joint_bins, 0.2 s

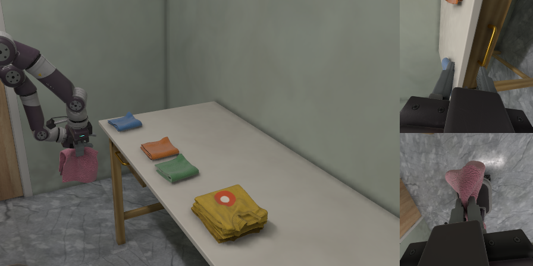R joints 5 17 16 107 21 44 -22, 424 -166 943, 0 25 -97, 2 -97 -25, 10. L joints -1 23 80 69 0 -62 -89, 552 178 811, 94 -2 -35, -35 -1 -94, 43. Torso joints 653. Base. Camera 151 -1542 1648, 44 79 -42, 88 -48 3

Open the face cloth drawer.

128 128 128 128 128 128 128 14 124 150 125 111 135 126 125 116 128 128 128 128
